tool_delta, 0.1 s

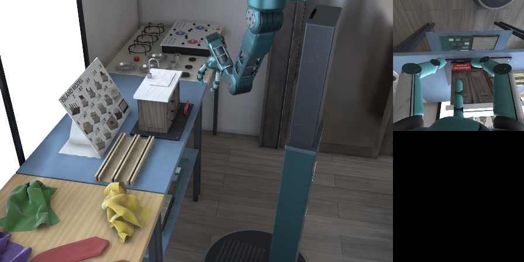R 77 958 1893, -23 97 0, -64 -16 -75, 59, tips 0 -38 152, 33 19 153, -33 19 152. Base. Camera 1120, 1 54 84, 100 -1 0

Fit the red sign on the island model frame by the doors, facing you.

R506496494500500500501t500500500i500501500m500501500 B500500500
